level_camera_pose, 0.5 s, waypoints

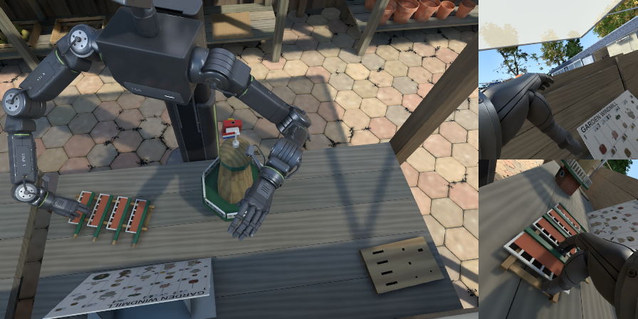R -602 1101 403, 6 100 -1, 99 -6 -15, 65, tips 13 1 104, 20 78 105, 5 78 105, -9 34 55, -18 33 50. L -3 691 237, -59 66 -46, 13 64 76, 81, tips 13 24 95, 18 -103 96, 4 -104 97, -11 -104 94, -24 -101 75. Base. Camera 1123, 1 87 50, 100 -1 0
R349775351506600499599494485065t500500500i500500500m500500500r500500500l500500500 L499673309441566454513564576081t500500500i500500500m500500500r500500500l500500500 B500500500

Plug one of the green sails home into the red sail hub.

R349776351505600499599494485037t500513500i500487500m500487500 Lt500501499m500501500
